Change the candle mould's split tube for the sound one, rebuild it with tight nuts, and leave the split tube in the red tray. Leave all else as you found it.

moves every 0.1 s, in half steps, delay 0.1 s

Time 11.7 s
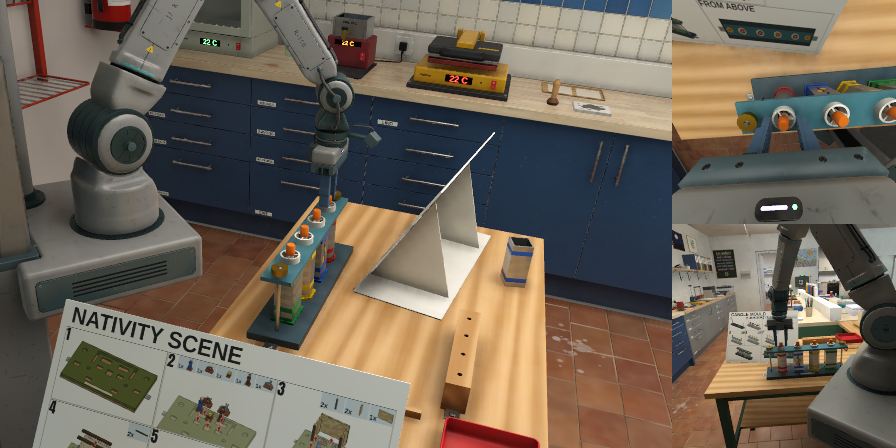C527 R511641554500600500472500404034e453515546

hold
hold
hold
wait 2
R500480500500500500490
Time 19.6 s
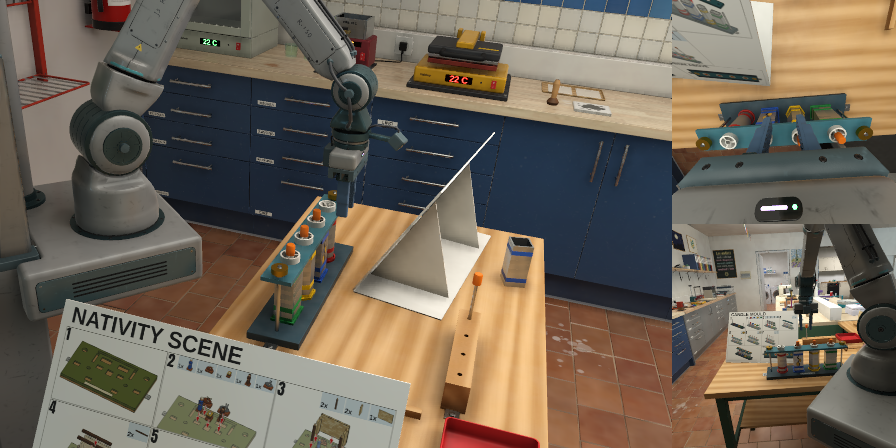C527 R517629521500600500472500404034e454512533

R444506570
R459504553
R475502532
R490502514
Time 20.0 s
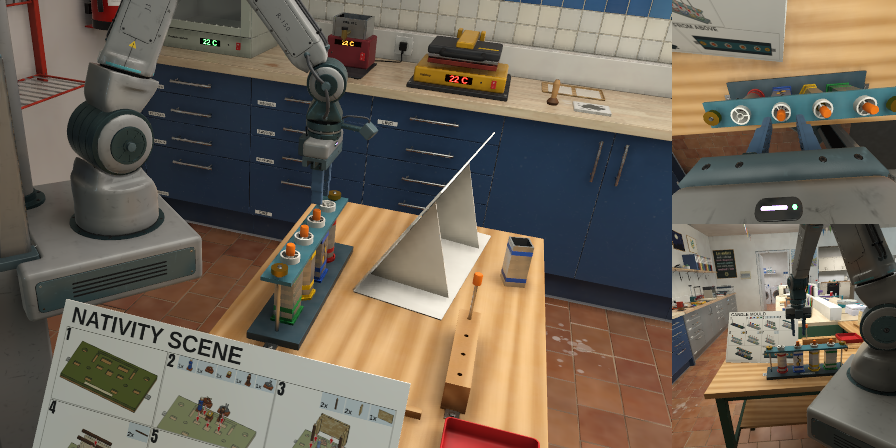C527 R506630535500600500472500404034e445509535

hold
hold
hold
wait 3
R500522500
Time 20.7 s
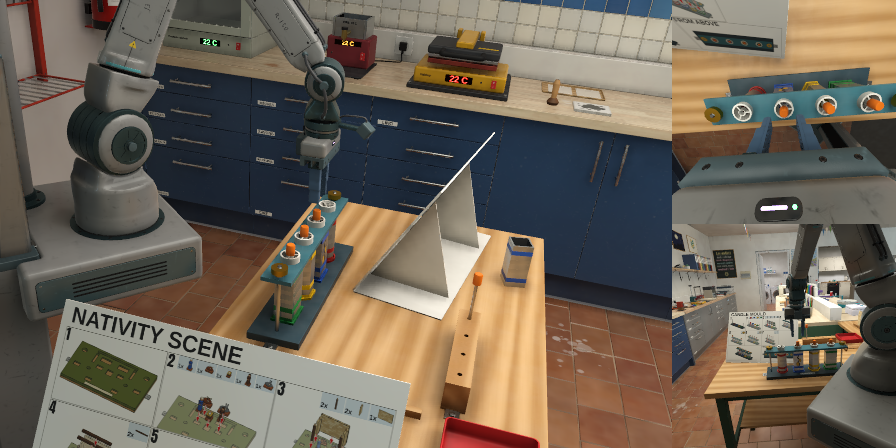C527 R505630536500600500472500404034e444508535

R500542500
R500550500
R500544500
R500526500
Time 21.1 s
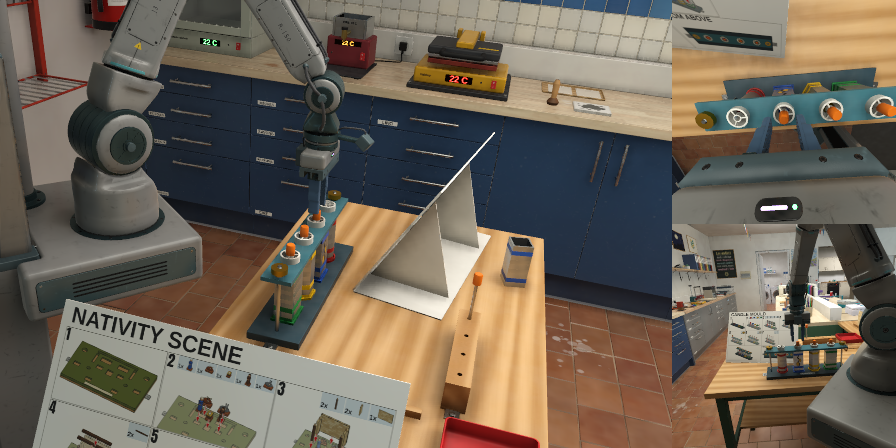C527 R506637536500600500472500404034e449511538

hold
R500500500
R498500499500502500475
hold
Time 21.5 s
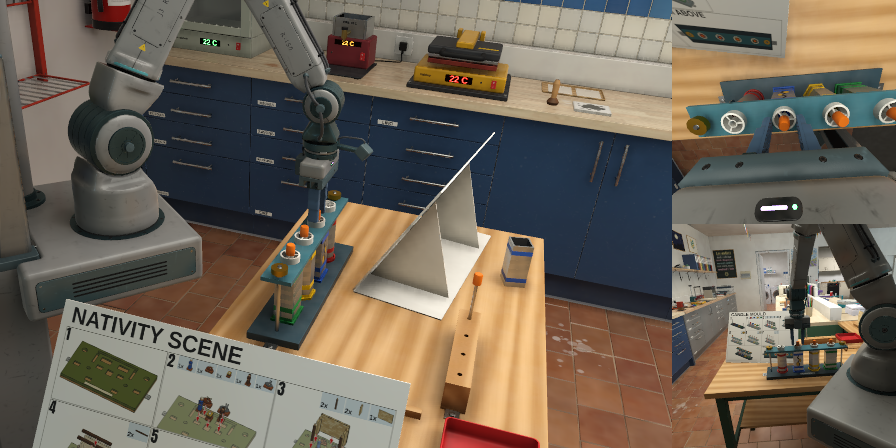C527 R505641536500600500472500404034e451512539

R500500500500500500500
hold
hold
hold
R500482500500500500490
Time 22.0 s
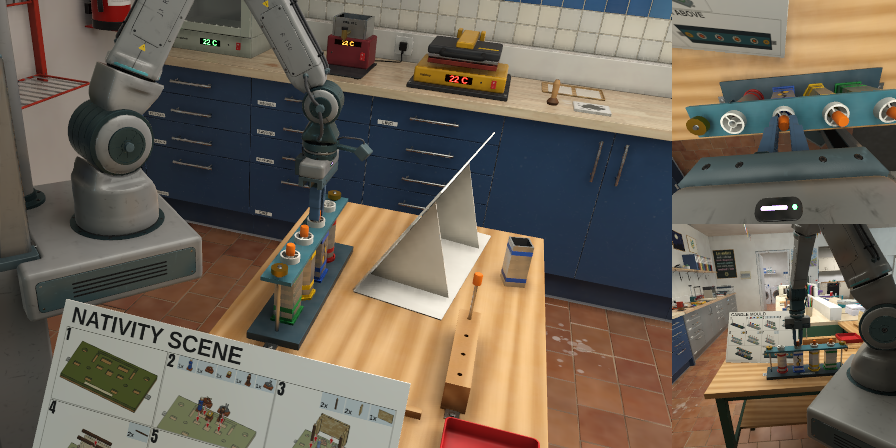C527 R505641536500600500472500404015e451512539

R500460500
R498434499
R498414499
R500400500
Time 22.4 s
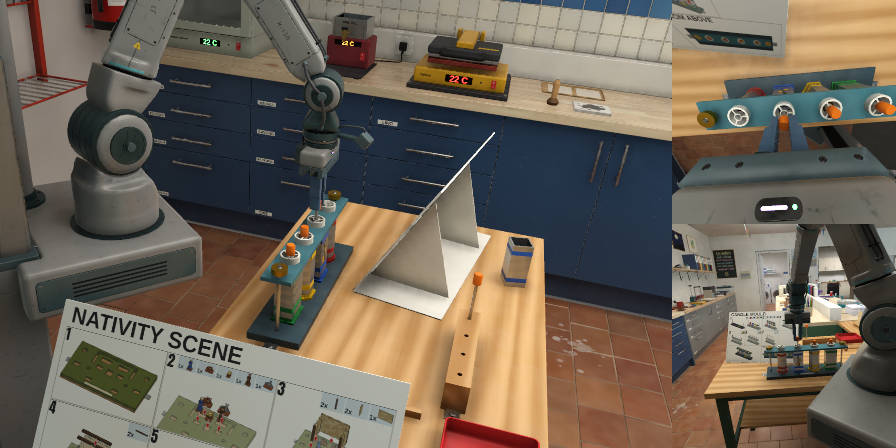C527 R505633536500600500472500404014e446509536

R500394500
R501398498
R503410497
R518438486
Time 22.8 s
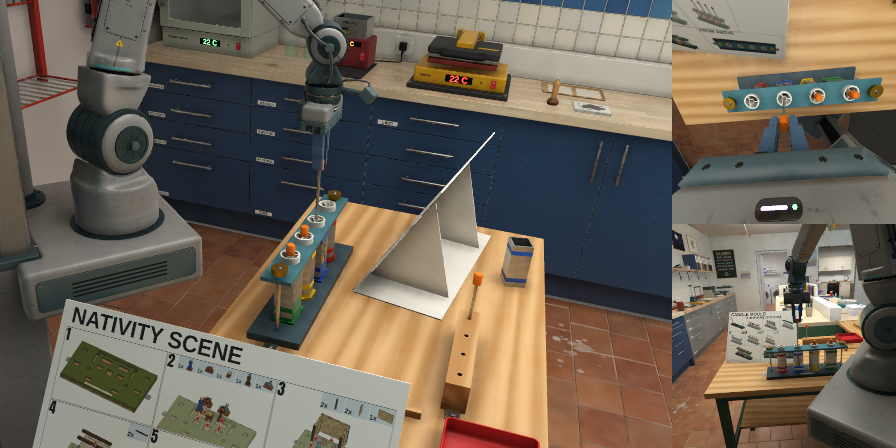C527 R505611536501600500472500404014e433503525

R537468471
R561496452
R577514438
R585524432e583530545
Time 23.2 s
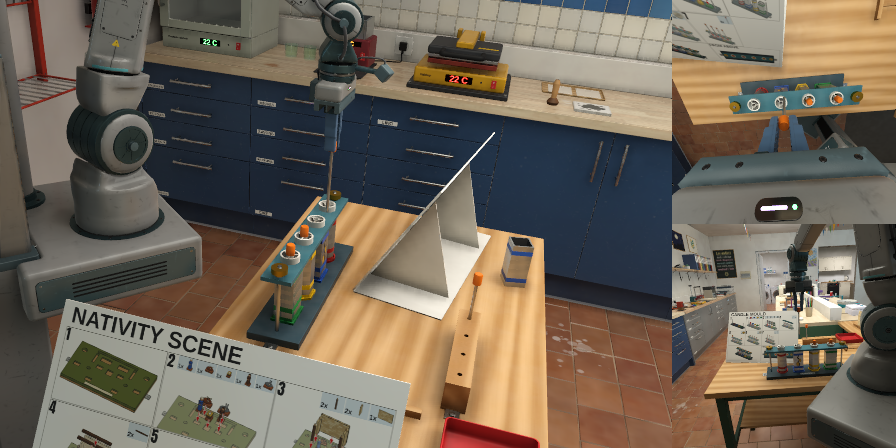C527 R513603530500600500472500404014e434504525

R585530432e589536537
R583532431
R584532430
R583532431
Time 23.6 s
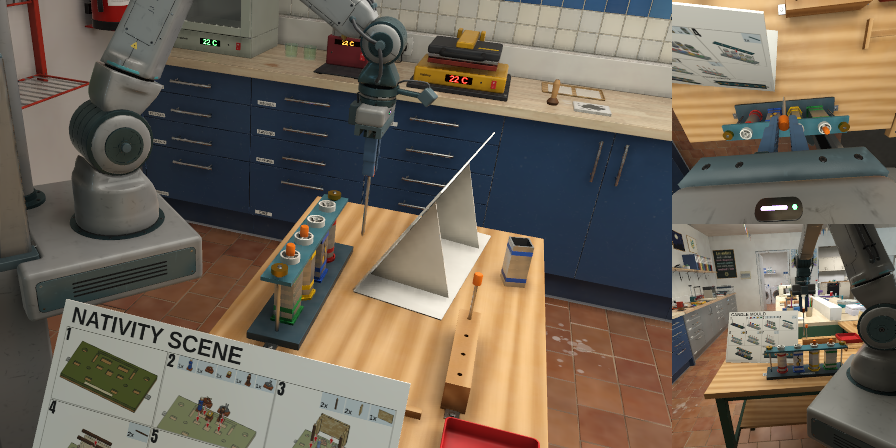C527 R532610513499600500472500404014e458514533

R584532434
R584532434
R583534431
R583534431
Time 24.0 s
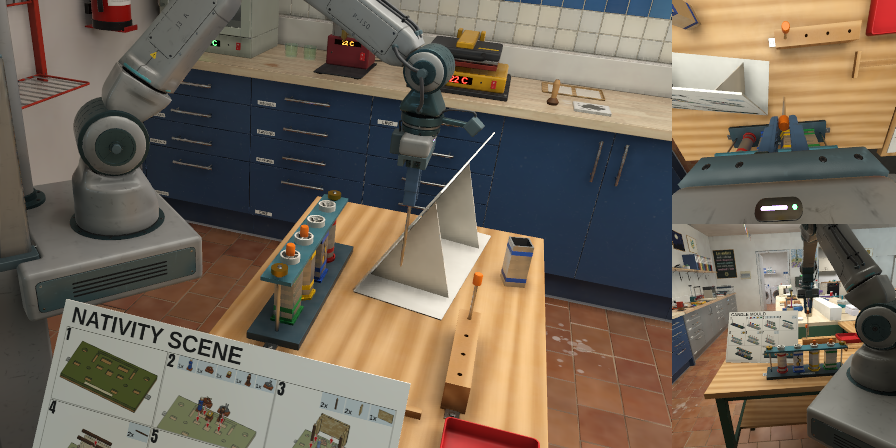C527 R548615501499600500472500404014e473522530

R582532433
R582530435
R577530438
R561524452
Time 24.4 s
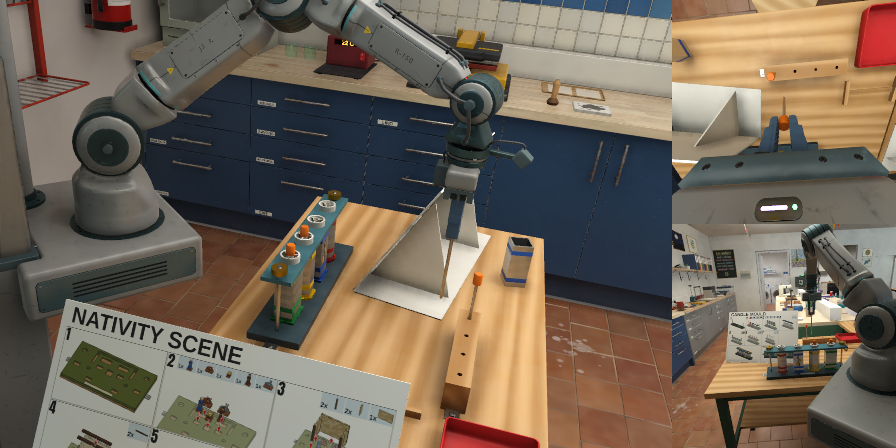C527 R567623485499600500472500404014e492541518

R542516468
R521506485
hold
hold
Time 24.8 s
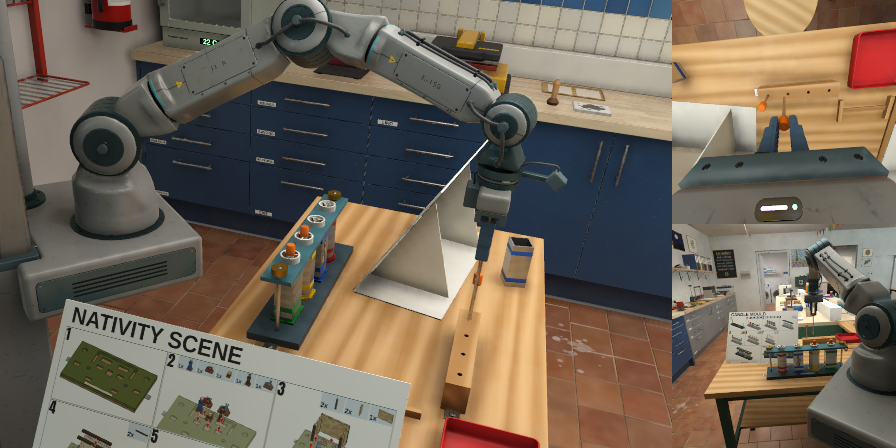C527 R575626479500600500472500404014e497547514

hold
hold
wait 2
R497508489
R495520480
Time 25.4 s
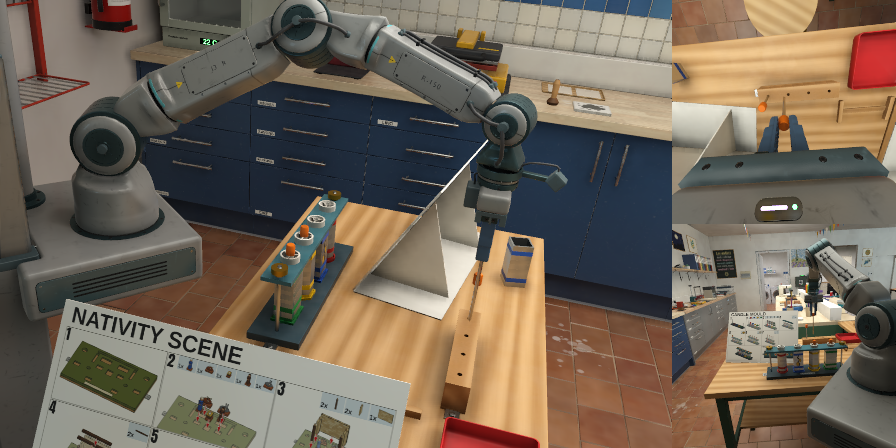C527 R575626479500600500472500404014e497547514

R496528484
R499530496e507512506
R499532502
R500536500
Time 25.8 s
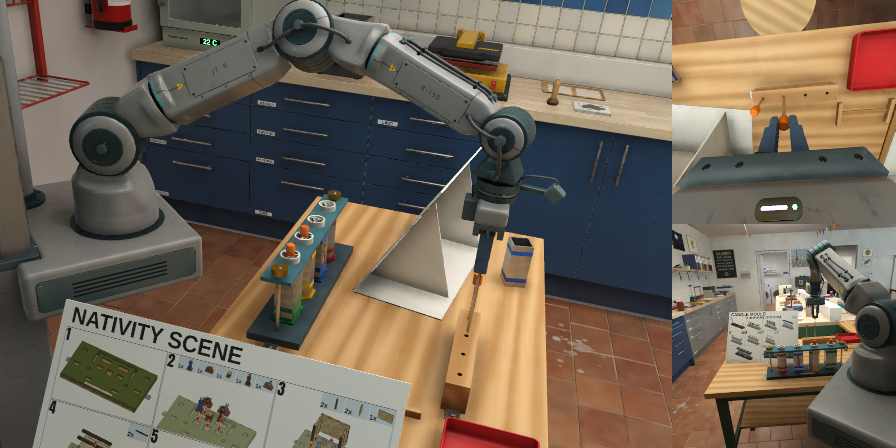C527 R574632476500600500472500404014e498550513

R501542498
R498546499
R499542502
R500532500
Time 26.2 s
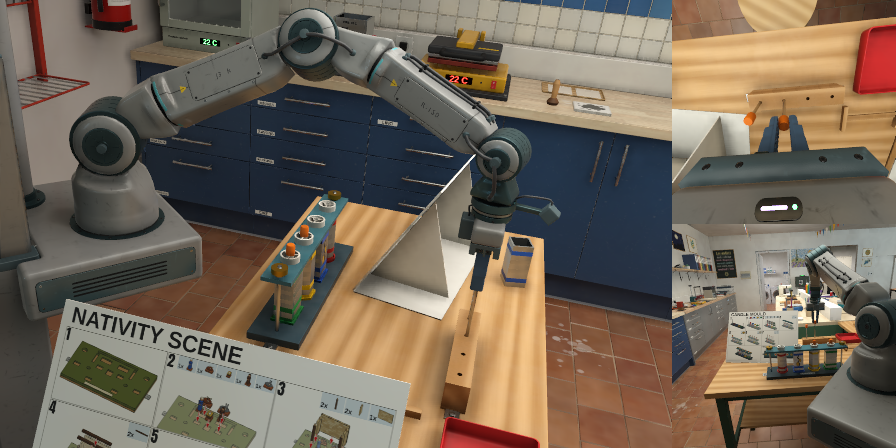C527 R574641476500600500472500404014e500553513

R500518500
hold
R500500500
hold
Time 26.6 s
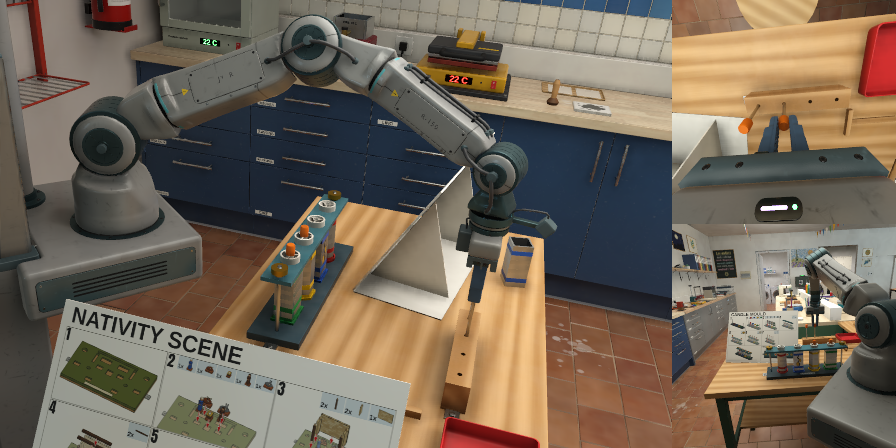C527 R574645476500600500472500404014e501554513

R500500500500500500520
hold
hold
hold
R500496500
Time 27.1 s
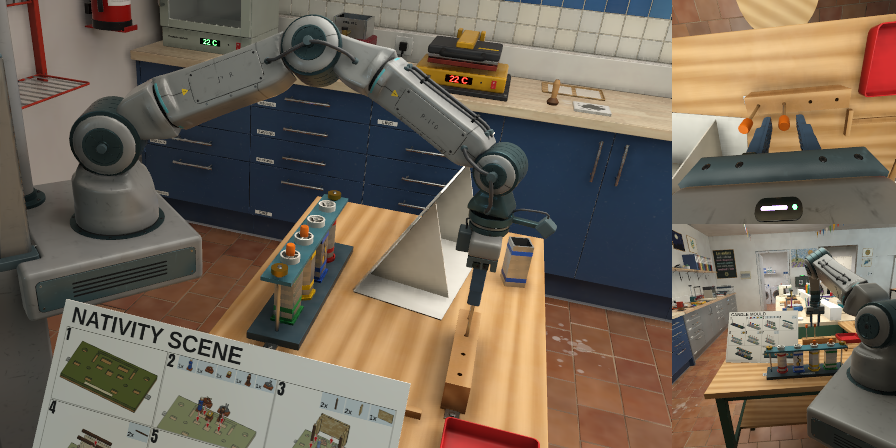C527 R574645476500600500472500404034e501554513

R498476499
R495454503
R473438515
R448436529
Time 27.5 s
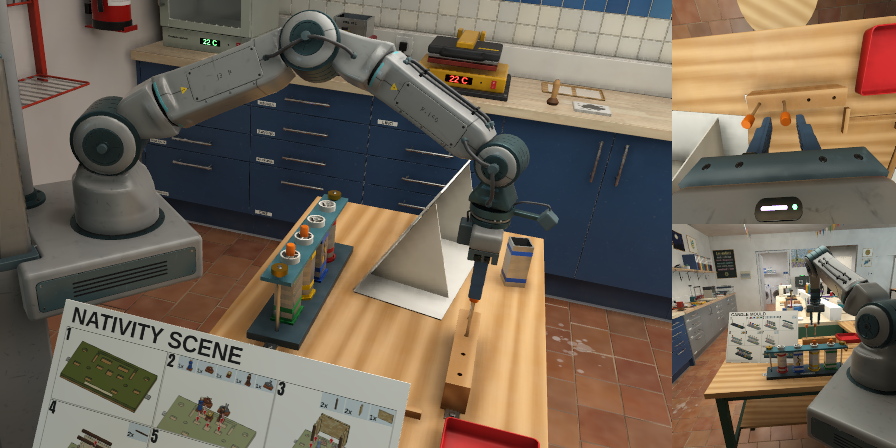C527 R574640476500600500472500404034e499552513

R424444542
R411458546
R405474551e427424546
R400488554e428434545
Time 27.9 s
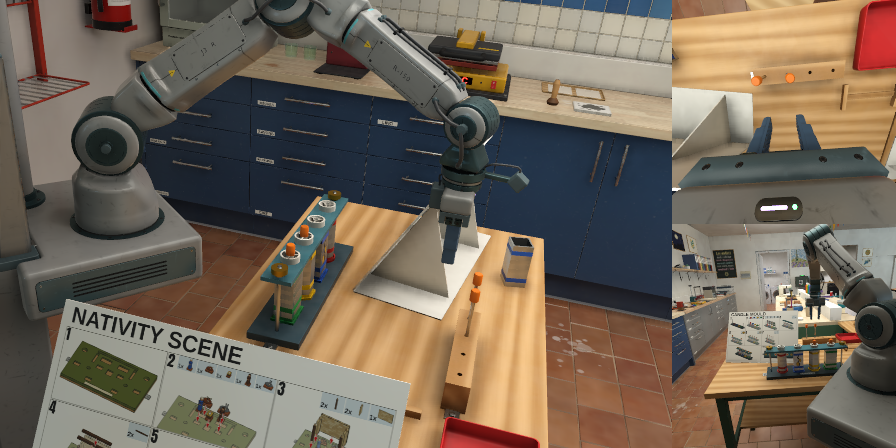C527 R560629484501600500472500404034e487534521

R398498555
R398500555
R400502556
R400506556
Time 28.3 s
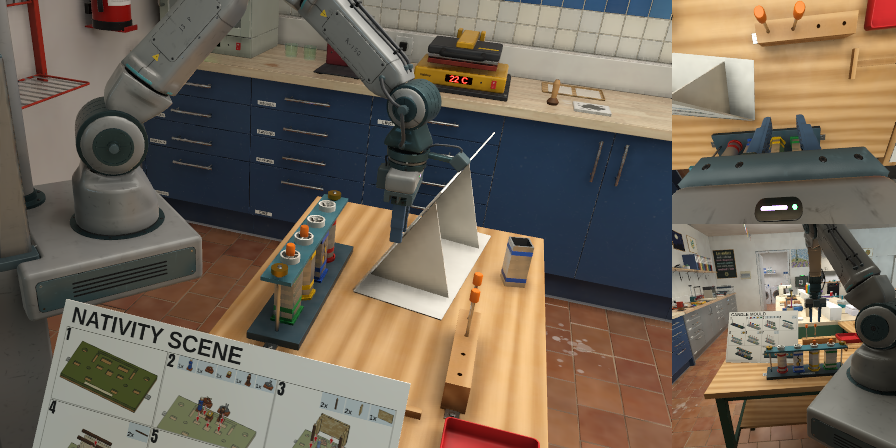C527 R538627496501600500472500404034e471521529

R400508554
R400510554
R400510554
R405510551
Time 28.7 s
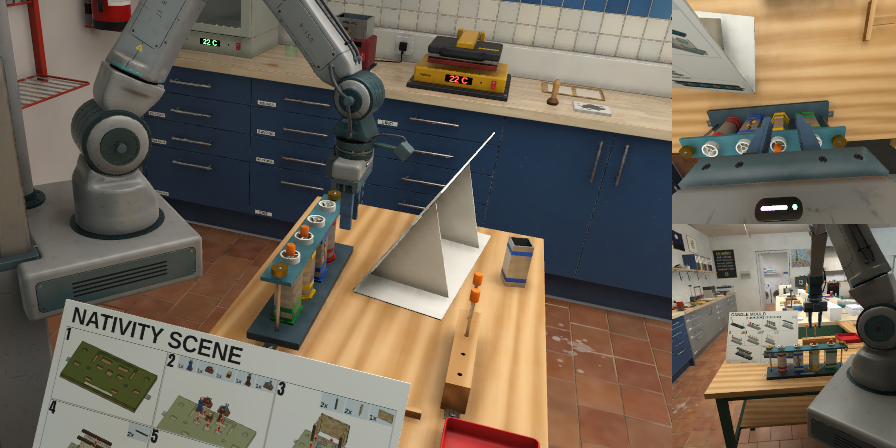C527 R517629507501600500472500404034e455511531

R427506540
R449504528
R475504514
R493502504
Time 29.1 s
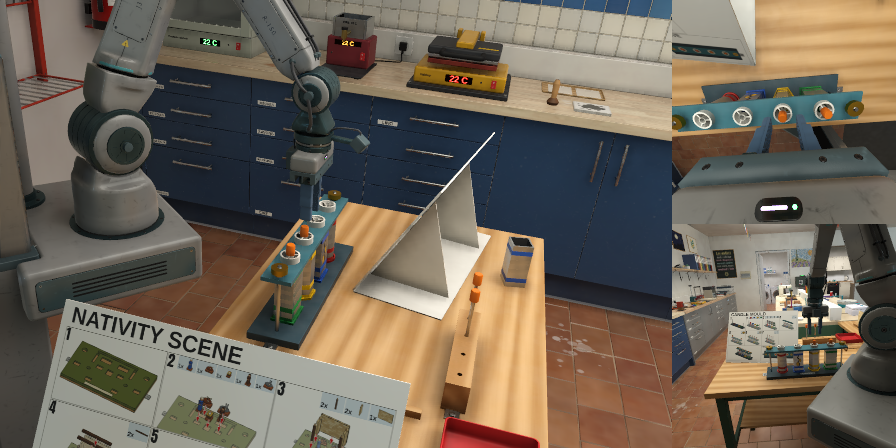C527 R500630516500600500472500404034e442506528

hold
hold
hold
R500500500
hold
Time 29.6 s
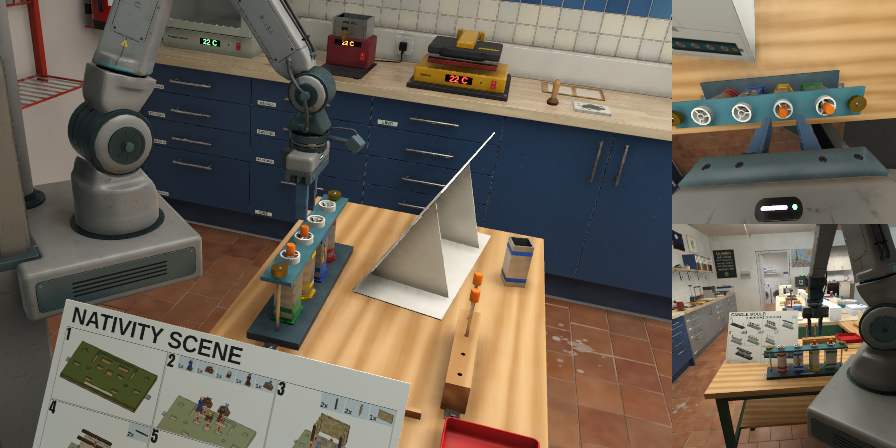C527 R500630517500600500472500404034e442506528

hold
R499522502
R499542504
R499550504
R500544500
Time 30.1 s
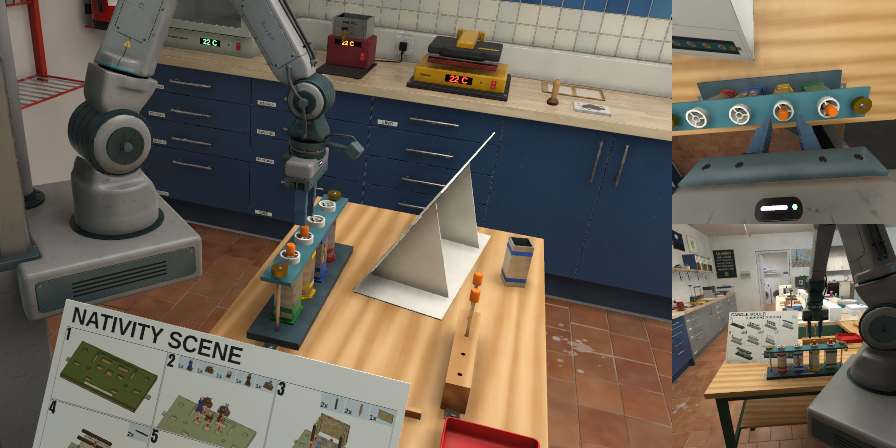C527 R500636517500600500472500404034e448509531

R499526498
hold
hold
R499500502500500500475
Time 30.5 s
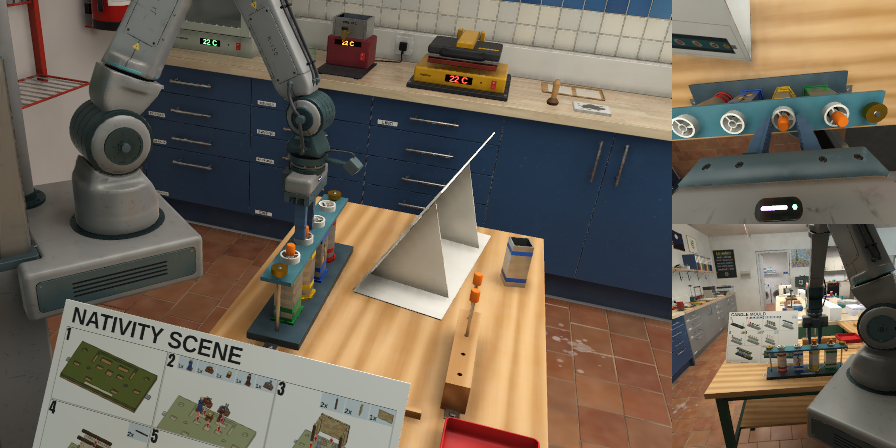C527 R500641517500600500472500404034e451510532

hold
hold
hold
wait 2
R500482500500500500490
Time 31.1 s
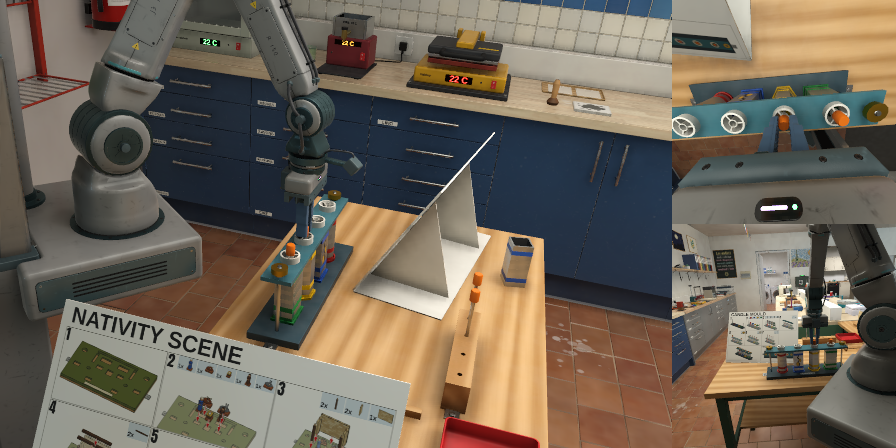C527 R500641517500600500472500404015e451510532

R500460500
R498434499
R498418499
R498402499
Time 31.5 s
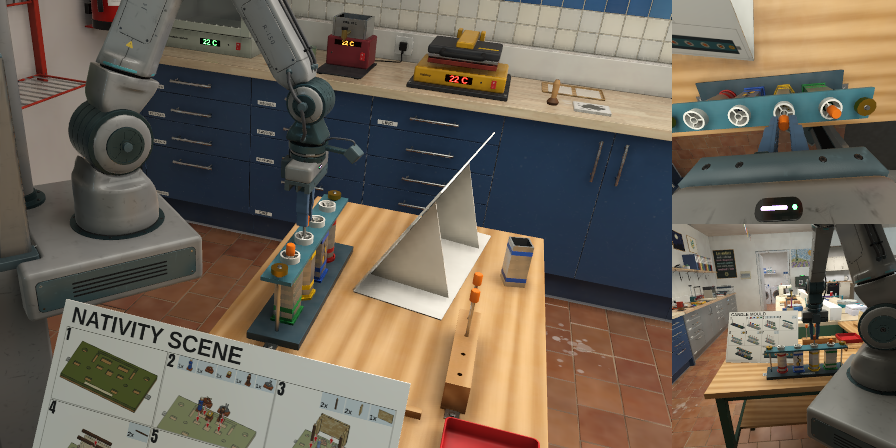C527 R500633517500600500472500404014e444507530

R500394500
R500398500
R503410497
R516436488
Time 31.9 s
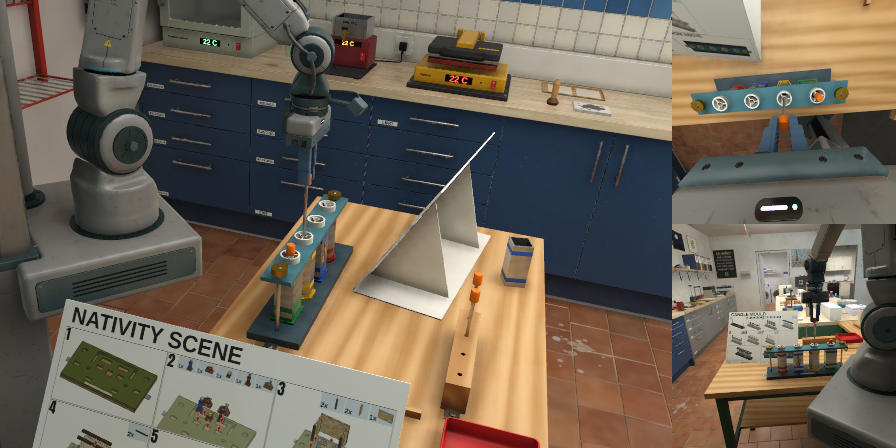C527 R500609517500600500472500404014e425501514

R534464476
R561494461
R579514445
R588526437e605532572
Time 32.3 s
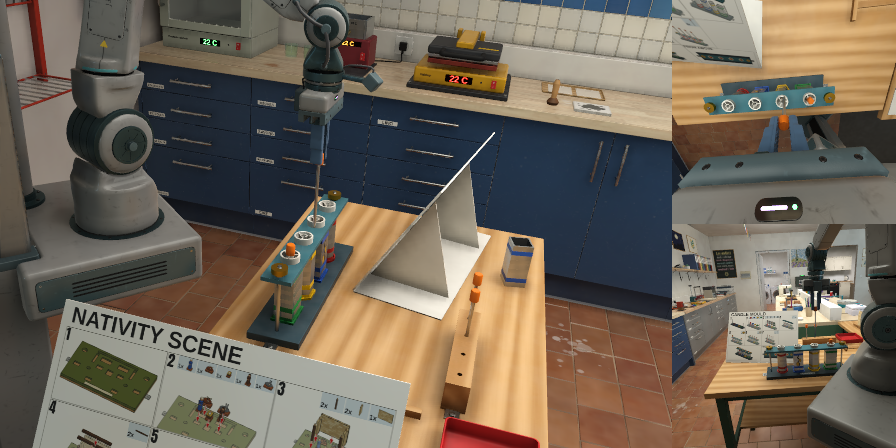C527 R507603512500600500472500404014e429502518

R588530437
R588530437
R588532437
R588534437
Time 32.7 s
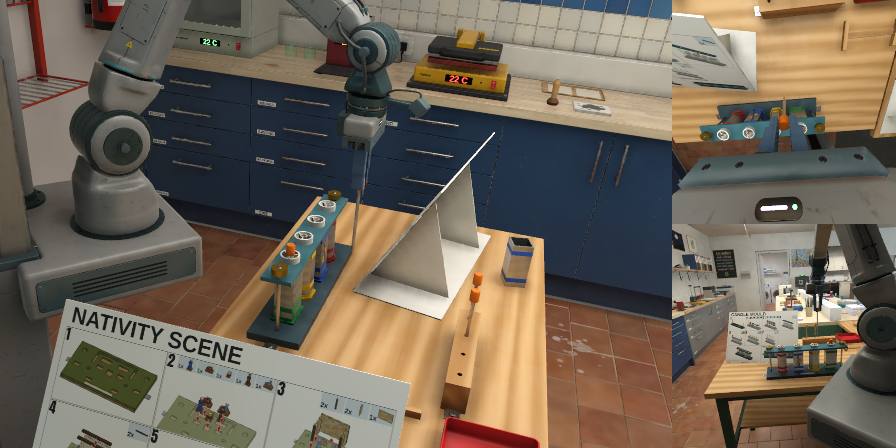C527 R525608499499600500472500404014e452510529

R587534439
R587532439
R587532439
R587532439
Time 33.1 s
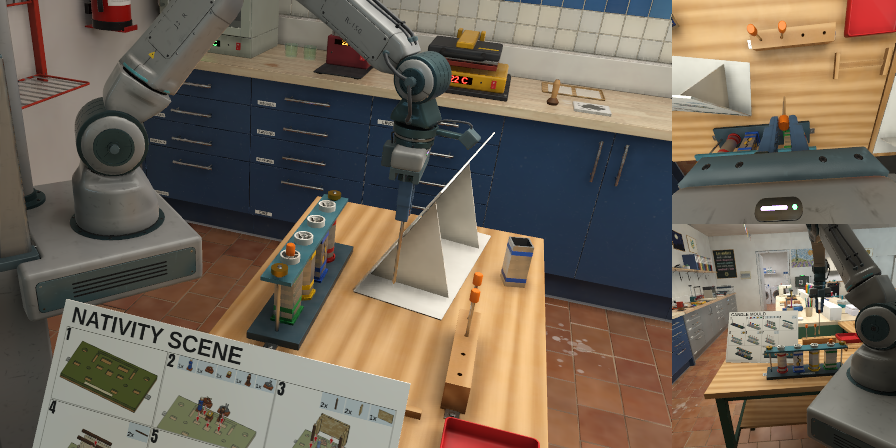C527 R543615486499600500472500404014e473522526

R585534438
R584532442501498498500
R579530445
R562524457
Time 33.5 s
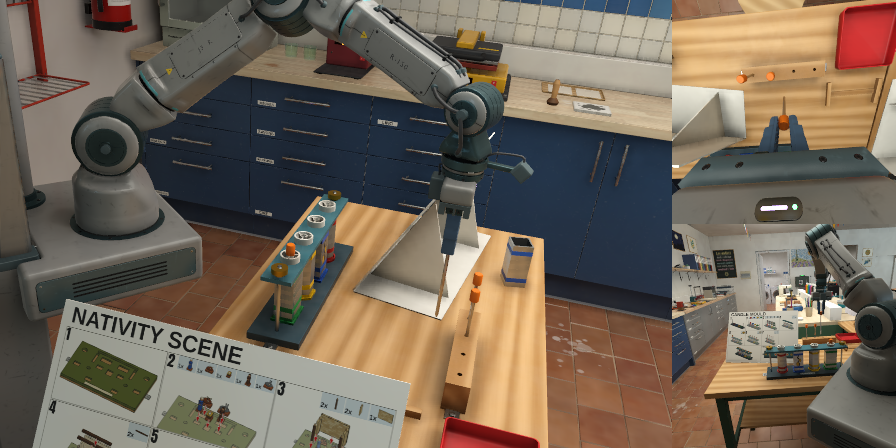C527 R563623471499600500473500404014e493542514

R541516470
R521506485
R507500496
R501498502
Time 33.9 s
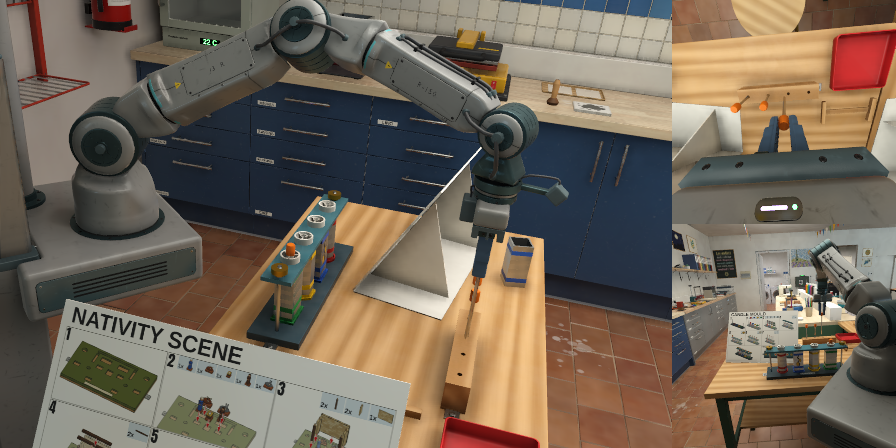C527 R571626466500600500473500404014e497548509

Re502502509
hold
R500500500
hold
